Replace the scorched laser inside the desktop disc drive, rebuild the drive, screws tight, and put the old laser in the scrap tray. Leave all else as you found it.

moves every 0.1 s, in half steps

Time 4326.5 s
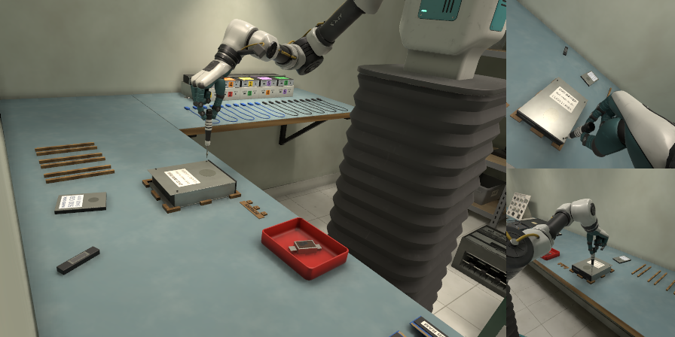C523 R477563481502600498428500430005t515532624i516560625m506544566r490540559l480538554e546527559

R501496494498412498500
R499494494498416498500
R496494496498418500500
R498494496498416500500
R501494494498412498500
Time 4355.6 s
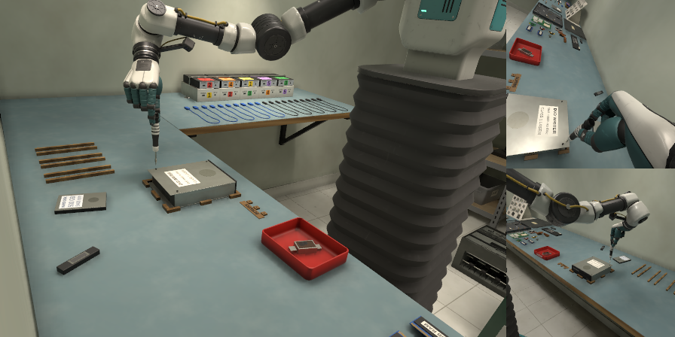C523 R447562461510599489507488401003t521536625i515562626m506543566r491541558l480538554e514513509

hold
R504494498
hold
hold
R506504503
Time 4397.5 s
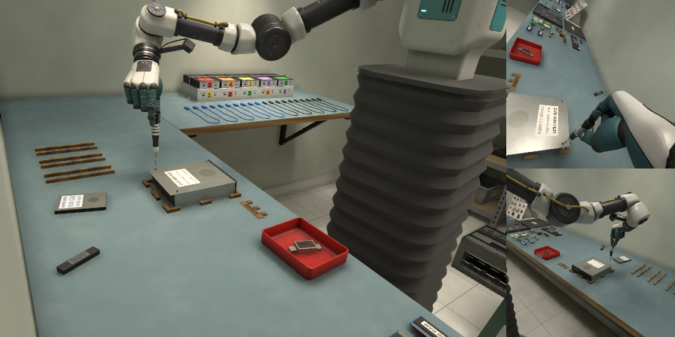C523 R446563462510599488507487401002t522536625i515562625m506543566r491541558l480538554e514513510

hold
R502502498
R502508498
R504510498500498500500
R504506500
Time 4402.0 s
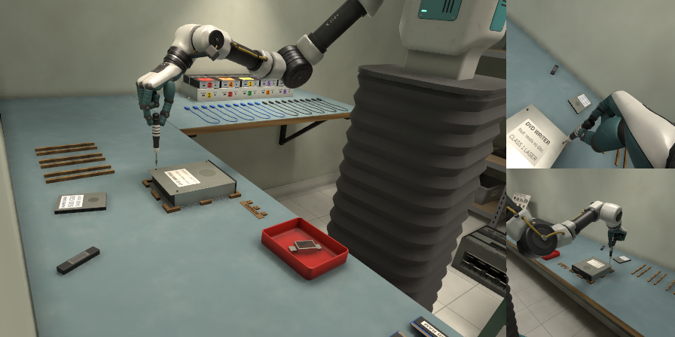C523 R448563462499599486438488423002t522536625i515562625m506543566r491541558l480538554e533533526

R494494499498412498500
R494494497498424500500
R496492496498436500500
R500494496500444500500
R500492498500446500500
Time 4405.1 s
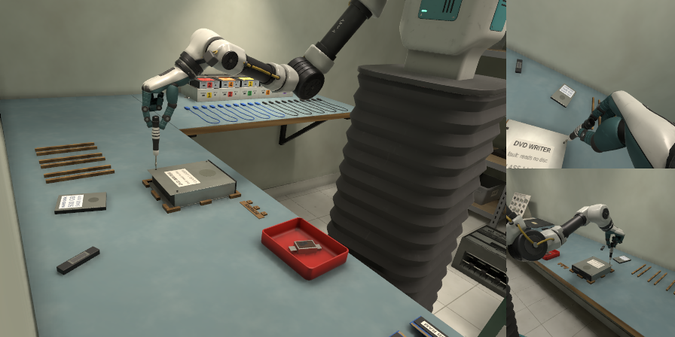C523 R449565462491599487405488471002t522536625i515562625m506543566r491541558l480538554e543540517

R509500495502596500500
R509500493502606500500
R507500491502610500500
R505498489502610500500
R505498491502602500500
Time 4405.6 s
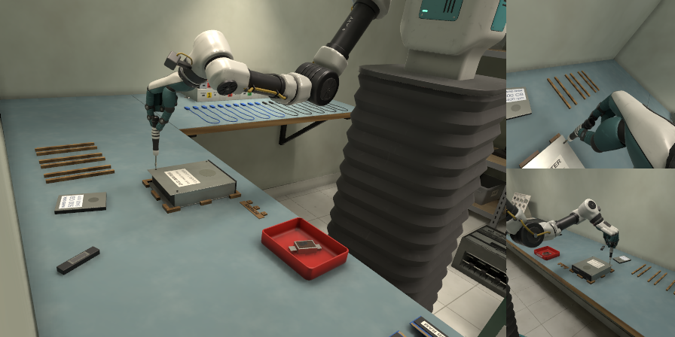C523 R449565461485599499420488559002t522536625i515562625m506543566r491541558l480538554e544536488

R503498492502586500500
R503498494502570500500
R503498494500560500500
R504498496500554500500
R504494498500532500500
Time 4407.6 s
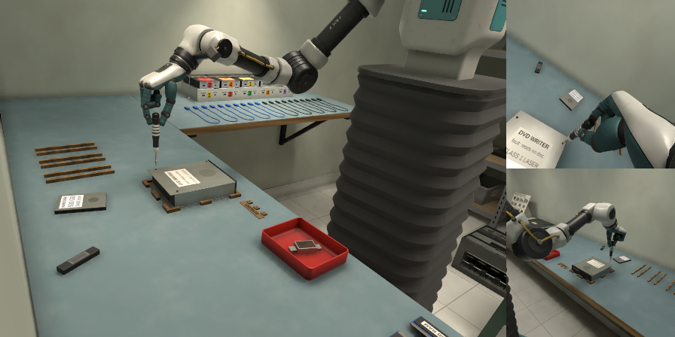C523 R448563462496599486423488437002t522536625i515562625m506543566r491541558l480538554e536535525

R494496499498414498500
R494494497498420498500
R494492497498424500500
R496492496498430500500
R502492496498456500500
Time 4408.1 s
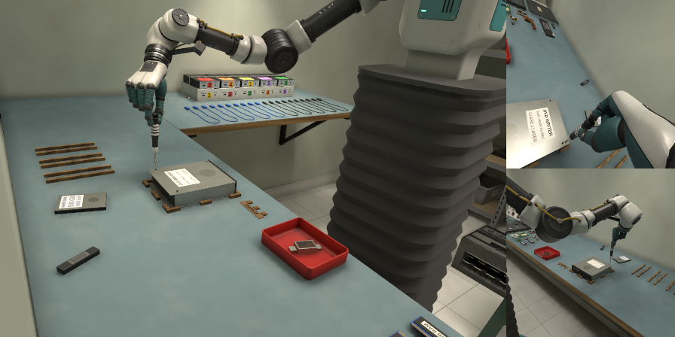C523 R446563462507599486484488402002t522536625i515562625m506543566r491541558l480538554e520521518

R504494498500482500500
R506496503
hold
hold
R502504500
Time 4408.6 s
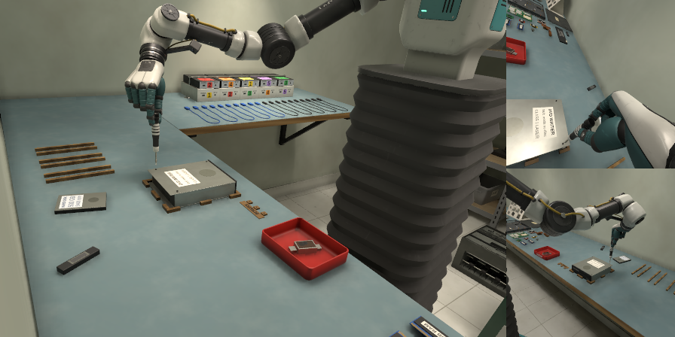C523 R447563462508599487492488401002t522536625i515562625m506543566r491541558l480538554e518518516

R502510500
R502508500
R502504502
hold
hold
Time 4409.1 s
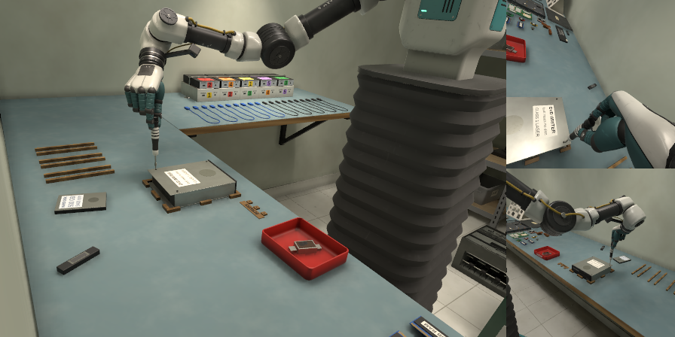C523 R446565462508599487492488401002t522536625i515562625m506543566r491541558l480538554e518518515

R504498500500498500500
hold
R504494498
R504490498
hold
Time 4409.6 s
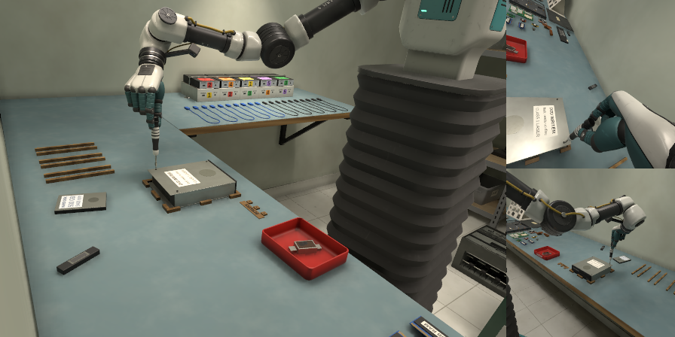C523 R446565462508599487492488401002t522536625i515562625m506543566r491541558l480538554e518518515

R506494499
R506498499
R504502498
hold
hold
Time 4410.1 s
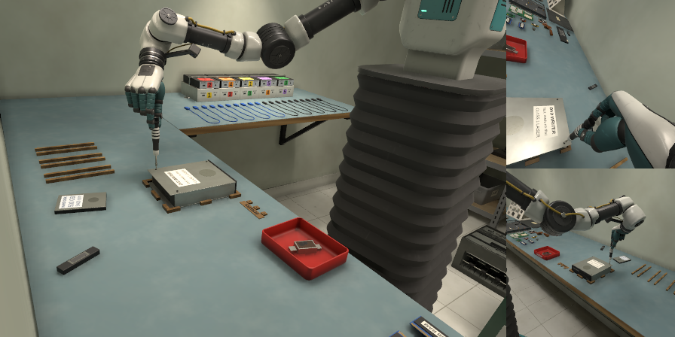C523 R447565462508599487492488401002t522536625i515562625m506543566r491541558l480538554e518518515

hold
R504494500
R504490500
hold
R502494500
R502498500
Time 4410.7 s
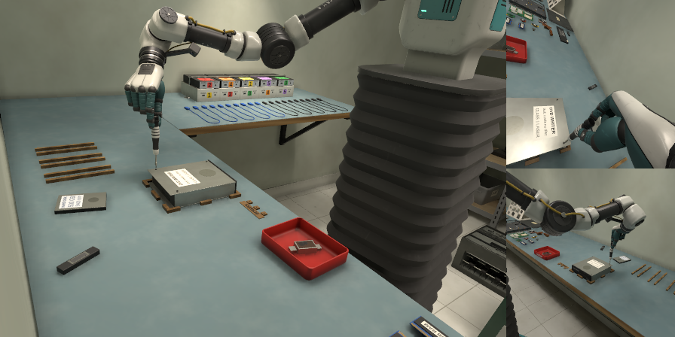C523 R446565462508599487492488401002t522536625i515562625m506543566r491541558l480538554e518518515

R504502500
hold
hold
hold
hold
R502494498
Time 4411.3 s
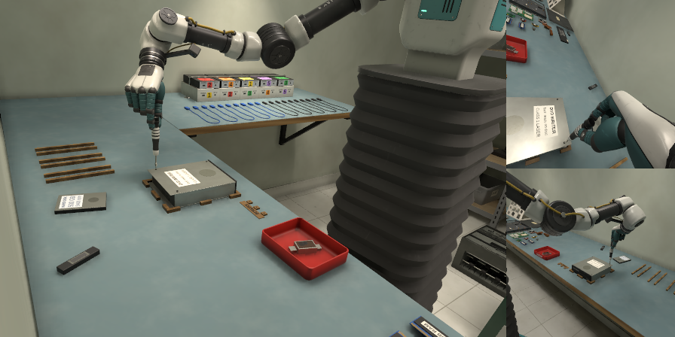C523 R447565462508599487492488401002t522536625i515562625m506543566r491541558l480538554e518518515

R502490498
hold
R504494500
R504498500
R504502500
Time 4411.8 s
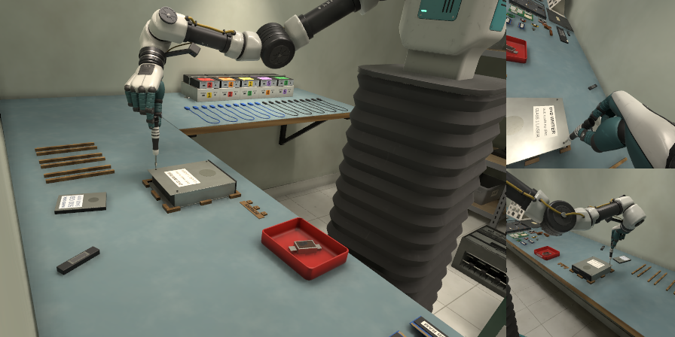C523 R446565462508599487492488401002t522536625i515562625m506543566r491541558l480538554e518518515

hold
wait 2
R504494500
R504490500
hold
hold
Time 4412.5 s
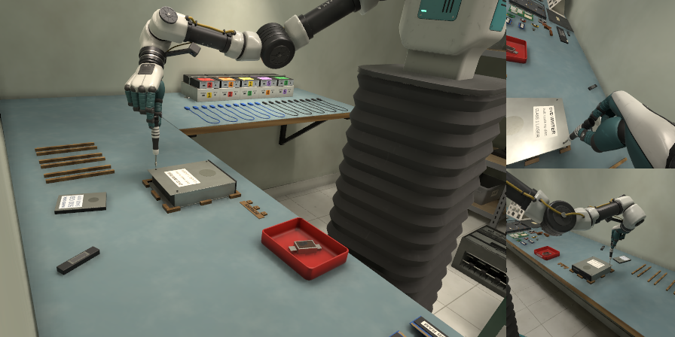C523 R446565462508599487492488401002t522536625i515562625m506543566r491541558l480538554e518518515

R504500500
R504502500
hold
hold
R502500500t493504499i500496499m500500508r500499508l499501506
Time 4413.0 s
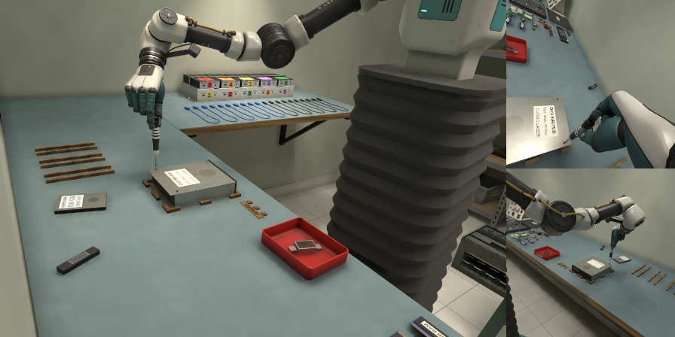C523 R447565462508599487492488401002t522536625i515563625m506543566r491541559l480538554e518518515

Rt495512496i502488496m500500506r499499506l499501504
R504502498t497520492i504479492m500501502r499500501l500502500
R504506498t501523491i505476491m500500497l501501497
R504508500i504476491
Rm500500497r500500497l500500498
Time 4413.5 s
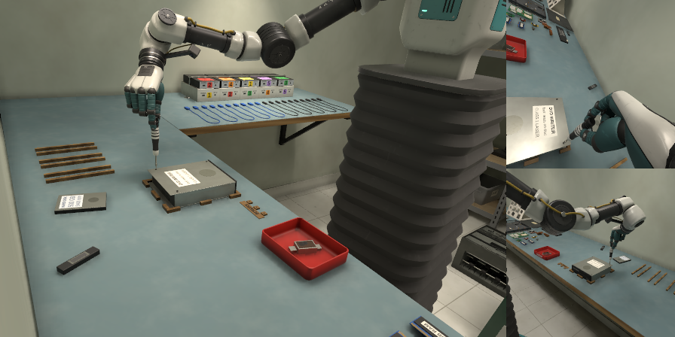C523 R446566462508599487492487401001t518537624i520563626m506543568r490541561l479540555e518518514

R506508501t502522491m500500497l500500498
hold
Rt504522491m500500497r500501497l500501498
hold
hold
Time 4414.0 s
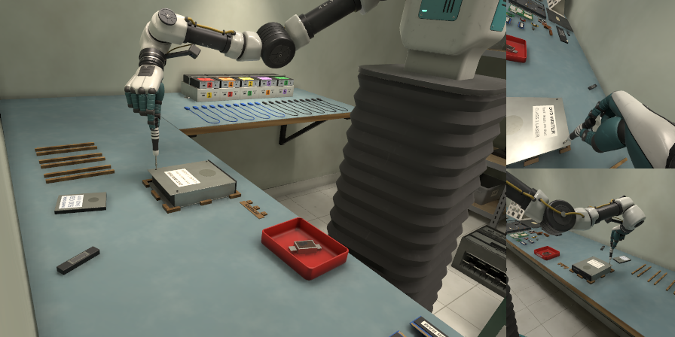C523 R446566462508599486492487401002t519537624i518563626m506543564r490541557l478541552e518518514

Rt504522491m500501499r500501499l500501499
hold
hold
Rm500501499r500501499l501498501
hold
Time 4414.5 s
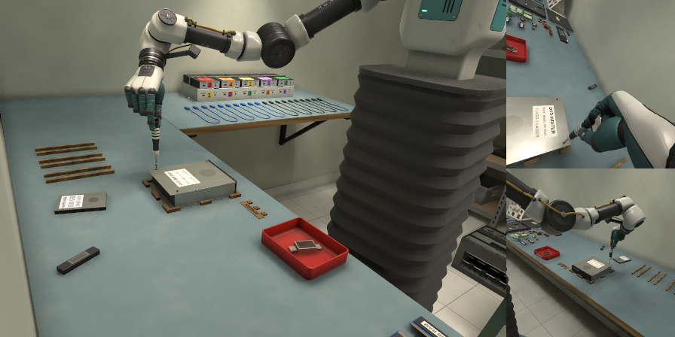C523 R446566462508599486492487401002t522537624i518563626m506545563r490543556l478540552e518518514

Rt500521491
Rl502499502
hold
Rl501499502
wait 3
R506510503502526500500
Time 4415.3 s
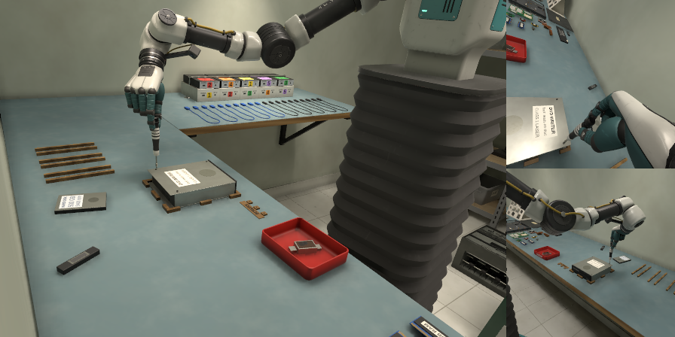C523 R446566462508599486492487401002t522538624i518563626m506545563r490543556l479538554e518518514

R507512505502550500500
R511512505502562498500
R512512503500562498500
R512512501500562500500
R510512501500562500500
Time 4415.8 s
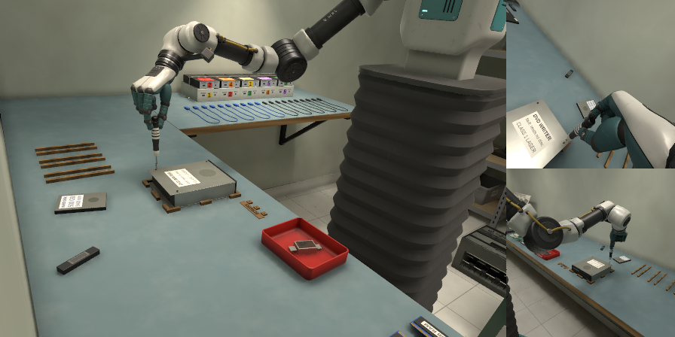C523 R447566462500599484446487417002t522538624i518563626m506545563r490543556l479538554e530530526

R510512499500562498500
R510512499502562498500
R508512499502562498500
R508512499502558498500
R508512499502538498500
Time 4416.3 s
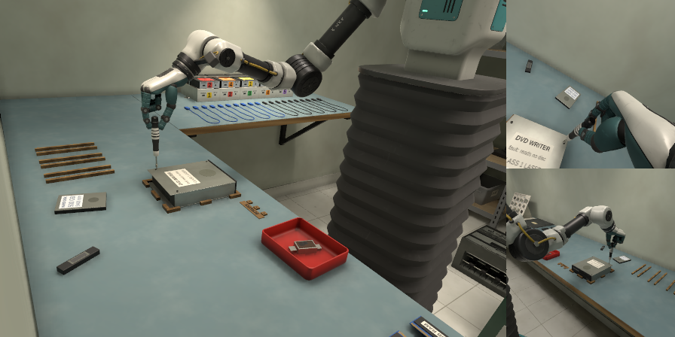C523 R448566463492599486410487457002t522538624i518563626m506545563r490543556l479538554e541539520

hold
R504508498
hold
R504504498
R504496498
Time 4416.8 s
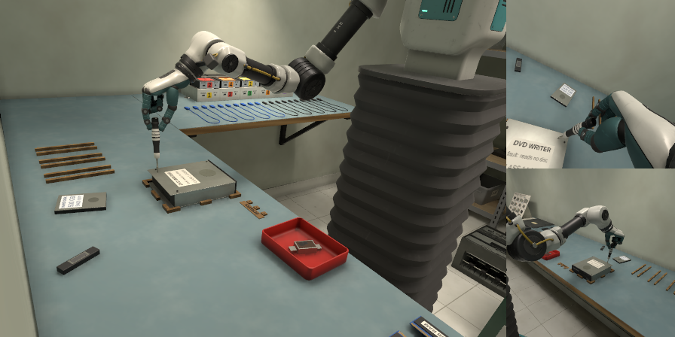C523 R448567463492599487408487463002t523538624i518563626m506545563r490543556l479538554e542540518

R502488498
R502476498
R502470500
R502478500
hold
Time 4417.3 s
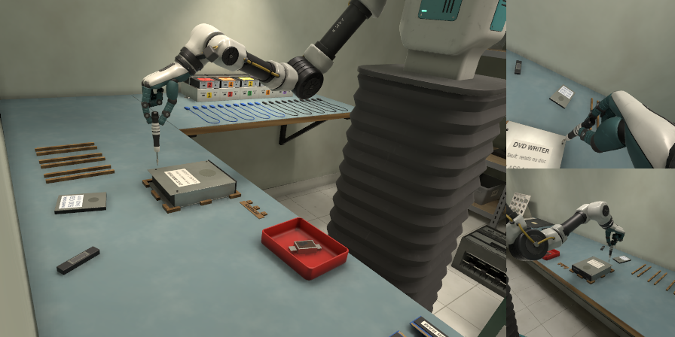C523 R448562463492599487408488463002t523537624i518563626m506545563r490543556l479538554e541539519

R504496498
hold
R504498498
R504506500503500506500
R504512502507500511500
R506508503507500509500
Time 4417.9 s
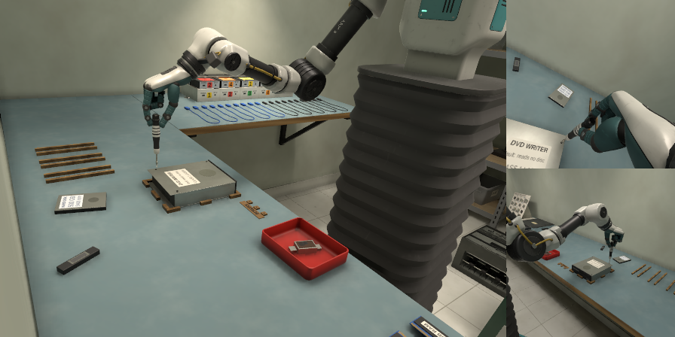C523 R449564463488599490408485463002t523537624i518563626m506545563r490543556l479538554e543540518

hold
R502496498
hold
hold
R502496498
R502498496
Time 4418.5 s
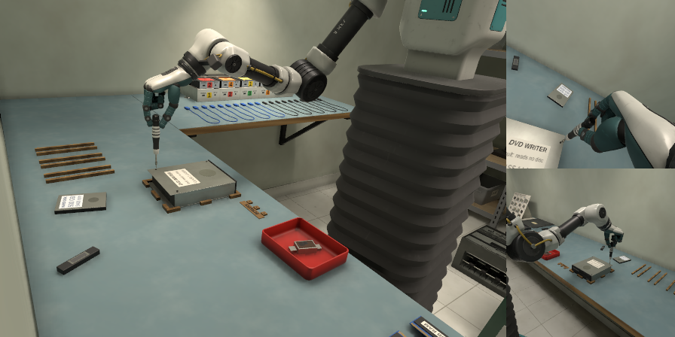C523 R449565463487599491409484463002t523537624i518563626m506545563r490543556l479538554e543540518

R502502498
R502502498
R502500500
hold
R502498500
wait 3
R502502498
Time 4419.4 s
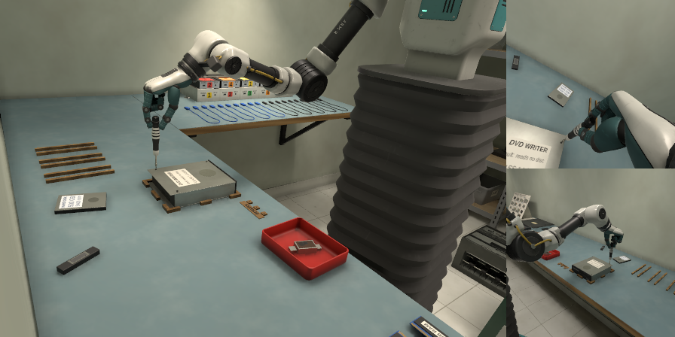C523 R448565463487599491409484463002t523537624i518563626m506545563r490543556l479538554e543541517

R502504498
R502506500
R502508500
hold
hold
R504510498500518498500
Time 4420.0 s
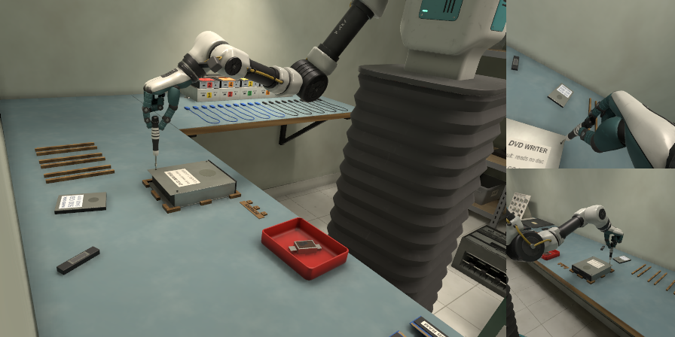C523 R448566463486599491408484464002t523538624i518563626m506545563r490543556l479538554e543541517

R506512499500538498500
R508512497502548498500
R509512495502548498500
R504512496502536498500
R504512498502524498500
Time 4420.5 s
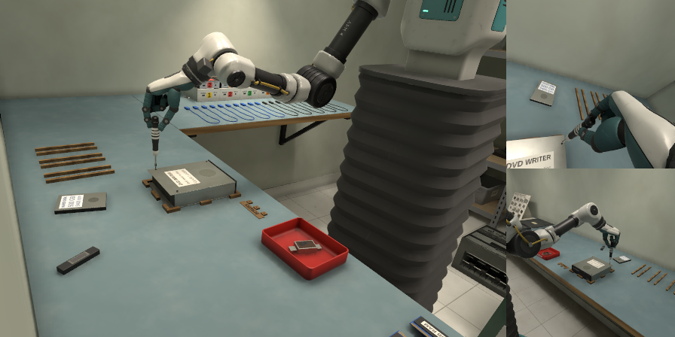C523 R449566462484599496401484499002t522538624i518563626m506545563r490543556l479538554e547542506

R504512500502518498500
R504510498502516498500
R504510498502516498500
R504512496500520498500
R506512497500530498500
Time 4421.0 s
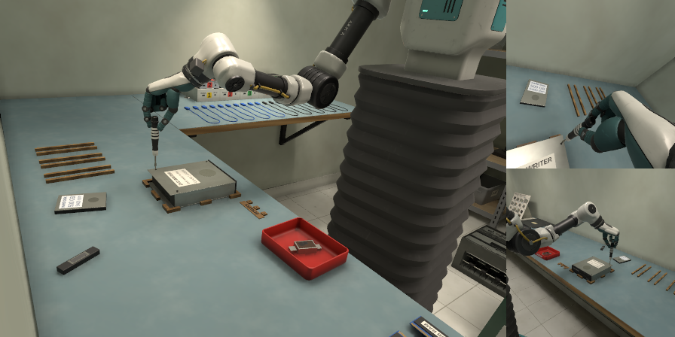C523 R449566462483599498402484515002t522538624i518563626m506545563r490543556l479538554e548542501

R506512497502538498500
R504510496502528498500
hold
hold
hold
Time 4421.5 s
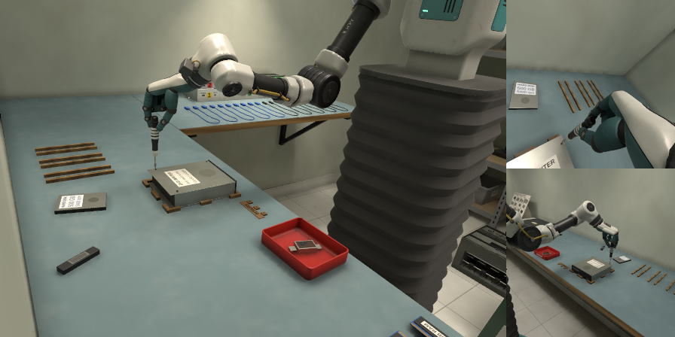C523 R449566462483599501406484530002t522538624i518563626m506545563r490543556l479538554e547540495

R504502500
R504494498
R504488498
R502484498
R502486498
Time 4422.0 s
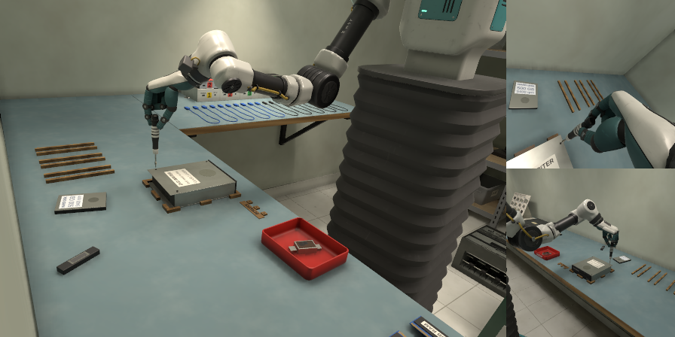C523 R449564462484599502406484530002t522537624i518563626m506545563r490543556l479538554e547540495

R504490500
hold
hold
hold
hold
R500496498
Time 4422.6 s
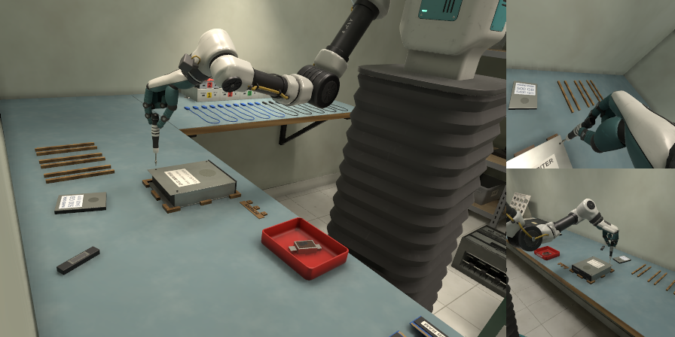C523 R450564462484599502406484530002t522537624i518563626m506545563r490543556l479538554e547540495

hold
hold
hold
R502498504500472500500
R501502508500446500500
R501502510500434502500
